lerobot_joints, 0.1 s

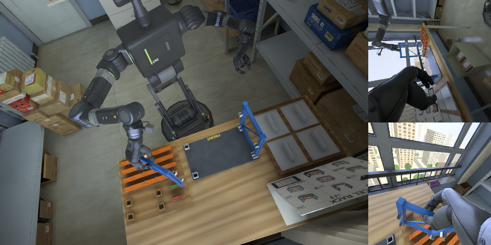R joints 94 49 -73 96 52 -102 106, 568 -316 339, 31 15 -94, 45 -89 0, 9, tips 15 33 124, 24 57 125, 7 58 125, -10 43 56, -22 42 51. L joints -31 47 41 127 98 -64 -103, 339 359 173, 77 0 -64, -1 100 0, 24, tips 15 -27 124, 24 -67 125, 6 -66 125, -10 -40 66, -21 -39 60. Torso joints 366. Base. Camera 886 -177 1069, -47 8 -88, 51 84 -19
{"right_j1.pos": 93.7, "right_j2.pos": 48.8, "right_j3.pos": -73.2, "right_j4.pos": 95.6, "right_j5.pos": 51.7, "right_j6.pos": -101.7, "right_j7.pos": 106.1, "right_grip.pos": 9, "right_thumb_x.pos": 15.1, "right_thumb_y.pos": 33.5, "right_thumb_z.pos": 124.1, "right_index_x.pos": 24.4, "right_index_y.pos": 57.1, "right_index_z.pos": 125.3, "right_middle_x.pos": 7.1, "right_middle_y.pos": 57.9, "right_middle_z.pos": 125.4, "right_ring_x.pos": -10.0, "right_ring_y.pos": 43.2, "right_ring_z.pos": 55.6, "right_little_x.pos": -21.8, "right_little_y.pos": 41.5, "right_little_z.pos": 50.9, "left_j1.pos": -31.3, "left_j2.pos": 47.5, "left_j3.pos": 41.2, "left_j4.pos": 127.2, "left_j5.pos": 97.9, "left_j6.pos": -64.0, "left_j7.pos": -103.5, "left_grip.pos": 25, "left_thumb_x.pos": 15.0, "left_thumb_y.pos": -27.4, "left_thumb_z.pos": 124.2, "left_index_x.pos": 23.7, "left_index_y.pos": -66.7, "left_index_z.pos": 125.3, "left_middle_x.pos": 6.1, "left_middle_y.pos": -66.0, "left_middle_z.pos": 125.0, "left_ring_x.pos": -9.8, "left_ring_y.pos": -40.1, "left_ring_z.pos": 66.3, "left_little_x.pos": -21.2, "left_little_y.pos": -38.9, "left_little_z.pos": 59.9, "t1.pos": 366.3, "forward.pos": 0.0, "left.pos": 0.0, "turn_left.pos": 0.0}

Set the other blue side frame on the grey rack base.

{"right_j1.pos": 96.7, "right_j2.pos": 40.9, "right_j3.pos": -77.8, "right_j4.pos": 93.7, "right_j5.pos": 52.4, "right_j6.pos": -110.7, "right_j7.pos": 120.4, "right_grip.pos": 0, "right_thumb_x.pos": 18.1, "right_thumb_y.pos": 50.5, "right_thumb_z.pos": 118.1, "right_index_x.pos": 22.5, "right_index_y.pos": 48.8, "right_index_z.pos": 122.4, "right_middle_x.pos": 6.1, "right_middle_y.pos": 49.1, "right_middle_z.pos": 121.3, "right_ring_x.pos": -10.1, "right_ring_y.pos": 43.5, "right_ring_z.pos": 55.3, "right_little_x.pos": -21.3, "right_little_y.pos": 41.5, "right_little_z.pos": 50.9, "left_j1.pos": -31.3, "left_j2.pos": 47.4, "left_j3.pos": 41.2, "left_j4.pos": 127.2, "left_j5.pos": 98.0, "left_j6.pos": -64.1, "left_j7.pos": -103.6, "left_grip.pos": 25, "left_thumb_x.pos": 15.2, "left_thumb_y.pos": -27.7, "left_thumb_z.pos": 124.5, "left_index_x.pos": 23.4, "left_index_y.pos": -66.5, "left_index_z.pos": 125.4, "left_middle_x.pos": 6.8, "left_middle_y.pos": -66.0, "left_middle_z.pos": 125.4, "left_ring_x.pos": -10.6, "left_ring_y.pos": -40.2, "left_ring_z.pos": 66.4, "left_little_x.pos": -20.6, "left_little_y.pos": -38.9, "left_little_z.pos": 59.9, "t1.pos": 366.5, "forward.pos": 0.2, "left.pos": 0.1, "turn_left.pos": 0.0}
